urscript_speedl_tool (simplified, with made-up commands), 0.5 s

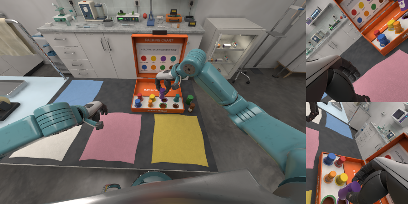R 48 382 376, -1 100 0, -70 -1 71, 22, tips 15 27 124, 21 64 125, 4 64 126. L -233 421 231, 0 100 1, 7 1 -100, 50, tips 15 -14 124, 21 -79 125, 4 -79 125. Base. Head -8 52. Camera 524, 0 79 62, 100 0 0

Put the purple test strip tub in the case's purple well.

right: speedl(in_tool([-0.047, 0.006, 0.069, 0.02, -0.01, 0.02]), a=5)
right: rq_move(235)
right: set_thumb([-0.002, -0.006, 0.000])
right: set_index([0.001, 0.002, 0.000])
right: set_middle([-0.001, 0.000, -0.001])
left: speedl(in_tool([0.000, 0.000, 0.000, 0.00, 0.00, 0.00]), a=5)
left: rq_move(123)
left: set_thumb([0.000, 0.000, 0.000])
left: set_index([0.000, 0.000, 0.000])
left: set_middle([0.000, 0.000, 0.000])
set_base([0.000, 0.000, 0.000])
set_head([0.00, 0.00])
